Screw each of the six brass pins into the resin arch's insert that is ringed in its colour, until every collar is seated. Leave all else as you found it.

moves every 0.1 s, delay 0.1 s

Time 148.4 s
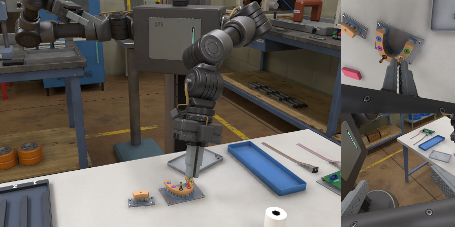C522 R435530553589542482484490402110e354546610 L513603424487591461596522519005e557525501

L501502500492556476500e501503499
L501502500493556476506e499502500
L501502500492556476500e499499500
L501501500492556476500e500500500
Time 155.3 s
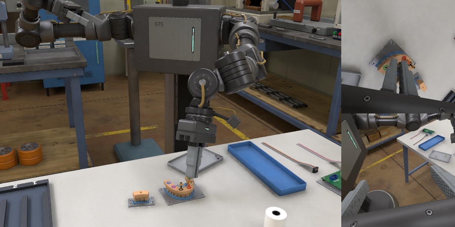C522 R435530553589542482485490402110e354546610 L513603424487591461429464439006e557555500

L501500500492556476500
L501500500492557476500
L500501500493557476500
L500501500492557476506
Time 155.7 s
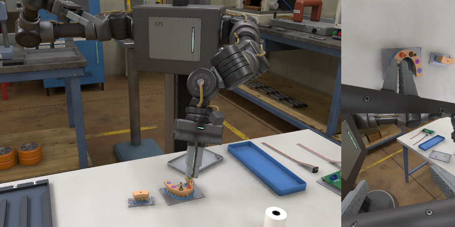C522 R435530553589542482484490402110e354546610 L513603424487591461401490510005e558551500

L500501500492556476500
L501501500492557476500
L501500500492556475500
L501500500491557475500
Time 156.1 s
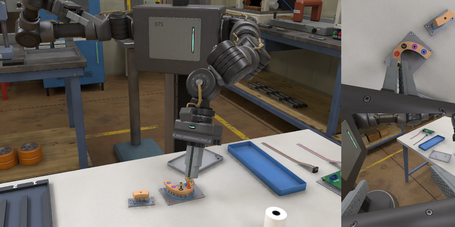C522 R435530553589542482484490402110e354546610 L513603424486591462437522575005e558548499

L501500500491557475500
L501500500492557476500
L501500499492556476500
L501500499492556476500
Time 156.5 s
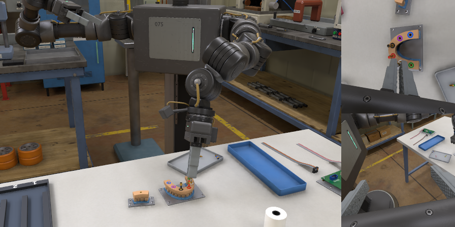C522 R435530553589542482484490402110e354546610 L513603424486591462514540591006e558545499

L501501499491557476500
L500501499491556476500
L501501500491557476500
L500501500492556476500
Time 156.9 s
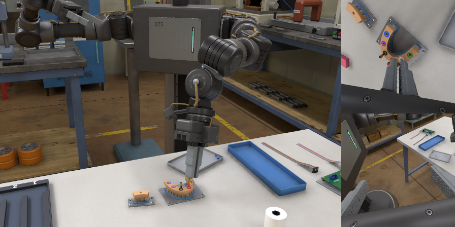C522 R435530553589542482485490402110e354546610 L513603424487591461582532547006e558542499

L500501500492556476500
L500501500492556476500
L501501500492557476500
L501501500492557476506
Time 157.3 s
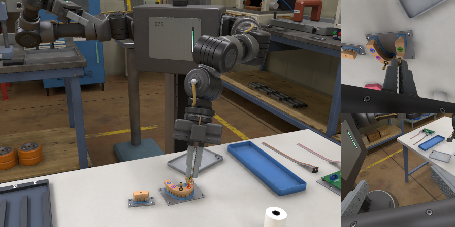C522 R435530553589542482485490402110e354546610 L513603424487591461598507483005e558540499

L501501500492556476500
L501501499492557475500
L501500499492557475500
L501500499491557476500
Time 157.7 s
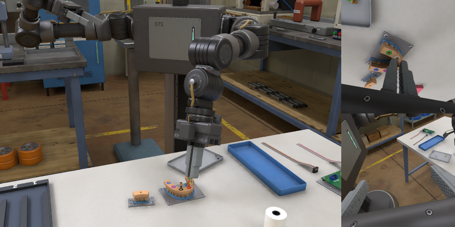C522 R435530553589542481484490402110e354546610 L513603424487591462548472417006e558535499

L501501499491557476500
L501501499491557476500
L500501499492556476500
L500501499492555476500
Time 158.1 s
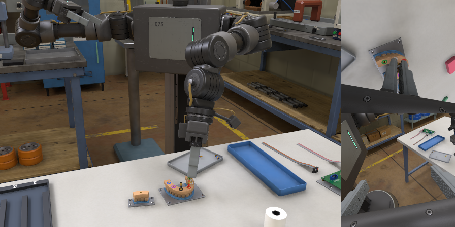C522 R435530553589542482485490402110e354546610 L513603424486591461478459411006e559532499

L500501500493550479500
L499501499493543482500e498483503
L499501499494537484510
L500501500496525489506
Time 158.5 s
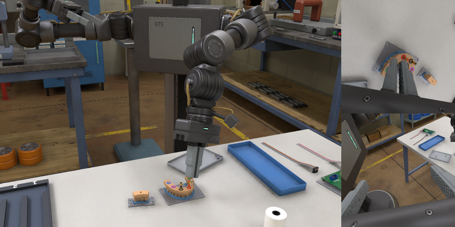C522 R435530553589542482485490402110e354546610 L513603424487591461417468454006e557524501

L500501500499512495500
hold
hold
hold
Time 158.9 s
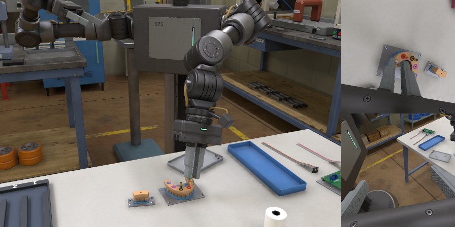C522 R435530553589542482485490402110e354546610 L513603424487591462411472463012e556522501

hold
L500500500
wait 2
L500500500503479509500
L500500500506458518500
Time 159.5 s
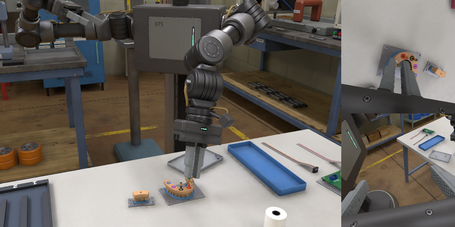C522 R435530553589542482484490402110e354546610 L513603424487591462412471462012e556522501

L501500500508445523500
L501500500508443524500
L500500500508443524500
L500500500508443524500
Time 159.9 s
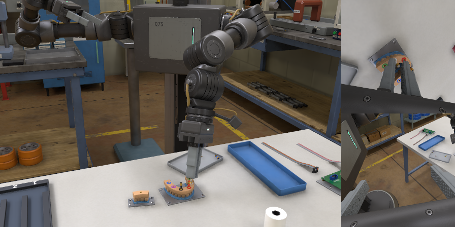C522 R435530553589542482484490402110e354546610 L513603424487591461480459411012e558527500

L500500500508443524500
L500500500508443524500
L500500500508443524500
L500500500508443524500
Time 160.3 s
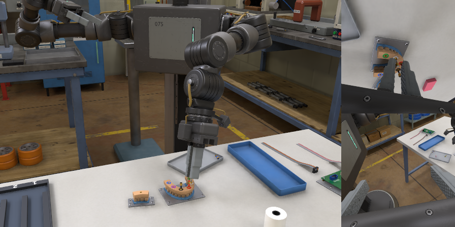C522 R435530553589542482484490402110e354546610 L513603424487591461559476423012e558532499

L500500500508443524500
L500500500508443524500
L500500500508444524500
L500500501508444524500
